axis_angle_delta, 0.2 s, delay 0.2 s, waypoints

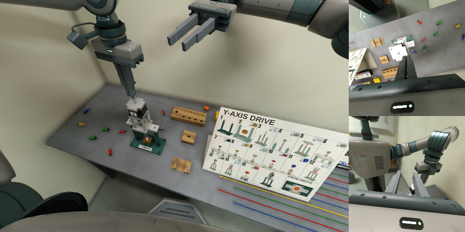R 500 56 1260, -79 55 -26, 57 82 0, 40. L 462 217 1100, 0 1 -100, 28 96 1, 3. Base. Head 9 50. Camera 132 13 1398, 63 10 -77, 15 -99 0

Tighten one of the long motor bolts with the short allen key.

right position: 0.0 0.0 0.0; rotation: 0.02 0.79 0.62 0.3
left position: 0.2 0.2 -0.2; rotation: 0.00 0.00 -1.00 60.2; gripper: 0.0
base: 0.0 0.0 0.0
head: 0.0 -0.1
